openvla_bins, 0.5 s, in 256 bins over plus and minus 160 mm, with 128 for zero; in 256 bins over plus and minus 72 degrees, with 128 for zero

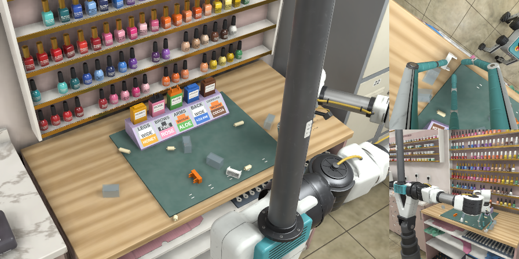R 347 58 1657, -4 73 68, -77 41 -48, 42, tips 0 -27 199, 24 14 199, -24 14 199. Base. Camera 1192, 4 -73 -68

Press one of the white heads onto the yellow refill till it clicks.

136 126 134 128 128 128 64 128 127 128 128 128 128 128 128 128 128 128 128
